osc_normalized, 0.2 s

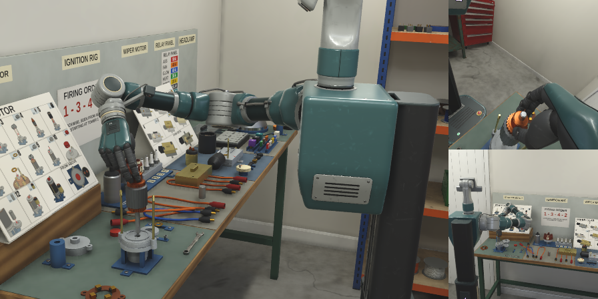R 494 -126 235, -33 -2 -95, -18 98 4, 21, tips 15 28 124, 23 65 126, 6 63 125, -10 43 56, -22 42 51. Base. Camera 127 1027 656, 13 -95 -28, -99 -14 4

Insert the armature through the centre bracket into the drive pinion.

[0.000, 0.001, -0.030, 0.012, -0.009, 0.000, 0.88, 0.000, 0.000, 0.000, 0.000, 0.000, 0.000, 0.000, 0.000, 0.000, 0.000, 0.000, 0.000, 0.000, 0.000, 0.000, 0.000, 0.000, 0.000]
